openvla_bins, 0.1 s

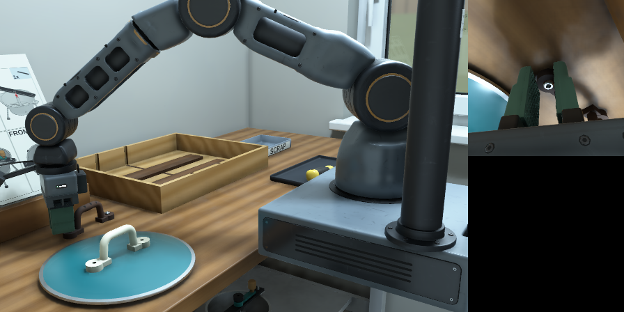R -317 124 887, -1 97 26, -45 -23 86, 18. Base. Camera 368, -1 -97 -25

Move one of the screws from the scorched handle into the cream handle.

128 130 128 128 128 128 50 128 128 128
